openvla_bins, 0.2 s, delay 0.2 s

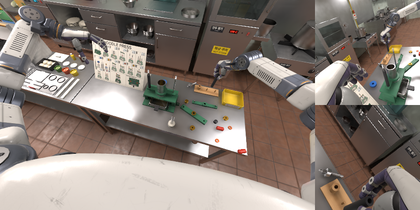R 374 -181 750, 1 53 85, -15 -84 52, 10, tips 15 30 124, 24 55 125, 6 55 125, -10 42 58, -22 41 53. L -290 -234 569, 39 65 65, -84 54 -3, 90, tips 15 6 124, 20 -99 125, 4 -99 125, -12 -99 121, -28 -99 105. Base. Head 9 58. Camera 1502, 0 -53 -85

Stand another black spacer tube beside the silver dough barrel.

99 123 106 129 115 109 0 128 128 128 128 128 128 128 128 128 128 128 128 128 128 127 128 128 128 128 128 128 240 128 128 128 128 128 128 128 128 128 128 128 128 128 128 128 128 128 128 128 128
